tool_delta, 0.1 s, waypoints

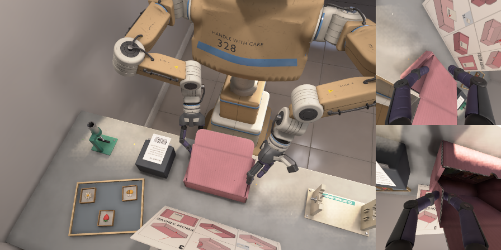R -68 948 416, -4 71 -70, 100 0 -6, 0, tips 0 -4 145, 0 9 146. L 135 880 285, -35 87 -36, -70 -49 -52, 39, tips 0 29 146, 0 -27 147. Base. Camera 1060, -8 87 48, 100 9 0

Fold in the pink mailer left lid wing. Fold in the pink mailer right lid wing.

R500499501500501500501t500518490i500469480 L489543545494499566501t500501500i500500499 B500500500
